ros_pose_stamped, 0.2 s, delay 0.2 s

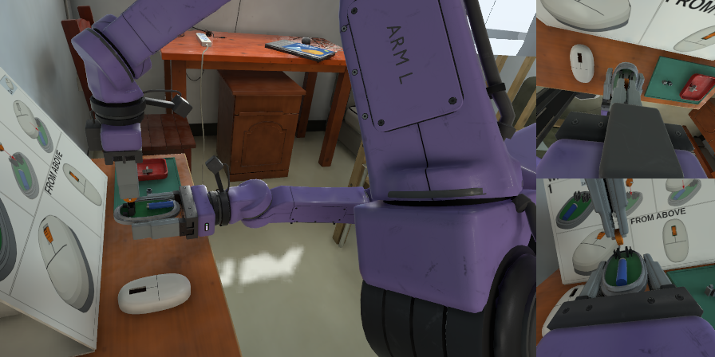R 513 315 836, 31 95 0, 95 -31 0, 61. L 515 324 899, 0 0 -100, 95 -32 0, 7. Base. Camera 45 455 1235, 62 -57 -54, -61 -79 12
right_pose: {position: {x: 0.5129, y: 0.3145, z: 0.8358}, orientation: {x: -0.573, y: -0.415, z: -0.573, w: 0.414}}
right_gripper: {position: 0.0609}
left_pose: {position: {x: 0.5153, y: 0.3245, z: 0.8994}, orientation: {x: 0.811, y: 0.585, z: 0.002, w: 0.001}}
left_gripper: {position: 0.0071}
base: {forward: 0.0000, left: 0.0000, turn_left: 0.000}

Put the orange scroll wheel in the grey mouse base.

right_pose: {position: {x: 0.5130, y: 0.3146, z: 0.8357}, orientation: {x: -0.573, y: -0.414, z: -0.573, w: 0.414}}
right_gripper: {position: 0.0509}
left_pose: {position: {x: 0.5158, y: 0.3248, z: 0.8925}, orientation: {x: 0.811, y: 0.585, z: 0.002, w: 0.001}}
left_gripper: {position: 0.0062}
base: {forward: 0.0002, left: 0.0000, turn_left: 0.000}
